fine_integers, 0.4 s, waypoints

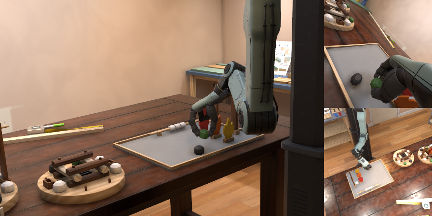R 459 -192 984, 0 -1 -100, 95 32 -1, 30, tips 19 31 148, 31 79 150, 7 81 150, -13 49 70. Base. Camera -618 1059 1504, 70 -67 -25, -70 -71 -5
45908,-19171,98367,18353,25451,-142,2975,1932,3101,14838,3067,7908,14966,742,8065,14978,-1326,4937,7046,0,0,0

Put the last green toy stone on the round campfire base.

45783,-10304,99555,15345,27434,-26,1472,2145,4672,14450,2950,7093,14759,742,7265,14678,-1332,5217,6764,0,0,0
